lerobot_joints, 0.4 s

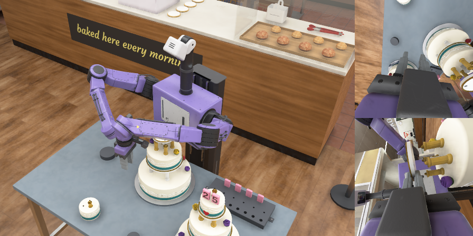R joints 118 40 56 118 46 -76 -4, 292 22 1053, -65 76 0, 0 0 -100, 10. L joints 125 26 72 83 -21 -114 20, 520 98 1056, 0 0 -100, -94 -33 0, 32. Torso joints 664. Base. Camera 1190 1043 2202, -57 -55 -62, -70 72 1
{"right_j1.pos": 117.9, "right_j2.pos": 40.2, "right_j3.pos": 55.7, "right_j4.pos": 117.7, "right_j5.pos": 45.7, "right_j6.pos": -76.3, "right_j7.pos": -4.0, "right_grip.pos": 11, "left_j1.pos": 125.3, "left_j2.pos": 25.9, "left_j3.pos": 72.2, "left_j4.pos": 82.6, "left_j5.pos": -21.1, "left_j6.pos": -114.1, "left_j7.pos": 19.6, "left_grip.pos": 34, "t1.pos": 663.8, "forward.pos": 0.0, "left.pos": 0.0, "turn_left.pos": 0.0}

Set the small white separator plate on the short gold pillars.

{"right_j1.pos": 116.4, "right_j2.pos": 39.3, "right_j3.pos": 55.2, "right_j4.pos": 117.7, "right_j5.pos": 45.0, "right_j6.pos": -75.5, "right_j7.pos": -5.9, "right_grip.pos": 0, "left_j1.pos": 125.3, "left_j2.pos": 26.0, "left_j3.pos": 72.3, "left_j4.pos": 82.6, "left_j5.pos": -21.1, "left_j6.pos": -114.1, "left_j7.pos": 19.5, "left_grip.pos": 34, "t1.pos": 663.8, "forward.pos": 0.1, "left.pos": 0.0, "turn_left.pos": 0.0}
